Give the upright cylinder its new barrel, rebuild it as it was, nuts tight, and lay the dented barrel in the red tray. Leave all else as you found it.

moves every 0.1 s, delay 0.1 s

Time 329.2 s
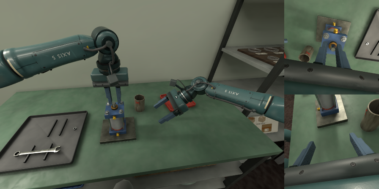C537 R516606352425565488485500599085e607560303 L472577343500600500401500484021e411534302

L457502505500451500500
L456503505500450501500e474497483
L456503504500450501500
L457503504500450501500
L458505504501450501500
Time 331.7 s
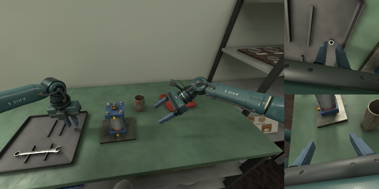C537 R516607352425565488485500599085e607560303 L418620349500600500599500517021e385551283

L500516500500501500500
L500508499
hold
hold
hold
L500500500500500500488
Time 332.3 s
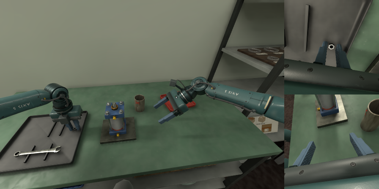C537 R516607352425565488485500599085e607560303 L418626349500600500599500516021e386553283

hold
hold
hold
hold
hold
L500491500
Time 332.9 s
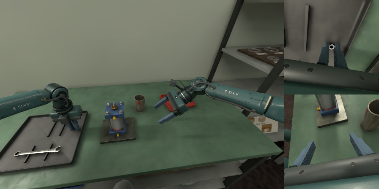C537 R516607352425565488485500599085e607560303 L418626349500600500599500516013e385553283

L500481501500499500500
L500465501500493501500
L500453500500486501500
Re500501500 L501442501500479500500e498473499
L503438501500474500500
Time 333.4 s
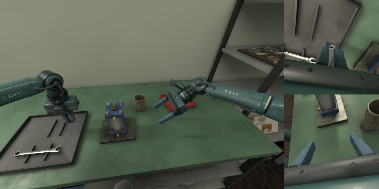C537 R516607352425565488485500599085e607560303 L418609349499600500596500529013e384548283

L511438502500468500500
L522443503500463500500
L536455505499459501500
L549468506500456501500
L558486507500457501500
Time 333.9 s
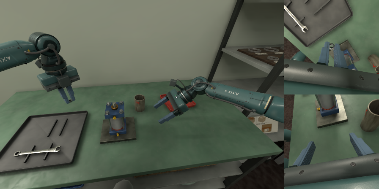C537 R516606352425565488485500599085e607560303 L430581350500600500559500581013e389535286

L562498507501459500500
L560504507501463500500
L553506507501468500500e535496520
L539505505500476500500
L526503503500484500500
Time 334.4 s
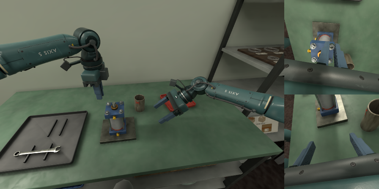C537 R516606352425565488485500599085e607560303 L459580354499600500497500600013e407531299

L512502501
L504501500501498500500
hold
hold
L499506501
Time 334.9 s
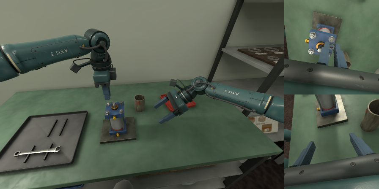C537 R516606352425565488485500599085e607560303 L464581354499600500487500599013e412531302

L499513500
L499515500
L500512500500500499500
L500510500
L500509500
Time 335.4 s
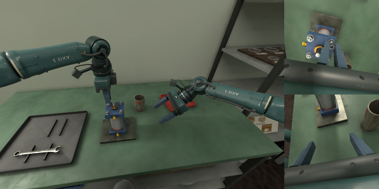C537 R516606352425565488485500599085e607561303 L464586354500600500487500599013e411533302

L500507500
hold
hold
hold
L499504500499520500500
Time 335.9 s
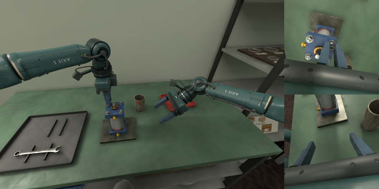C537 R516606352425565488485500599085e607561303 L464588354500600500487500599013e411534302

L499504500499542500500
L499504500499555500500
L499504501500559500500
L498504502500562500500
L498504502500564499500
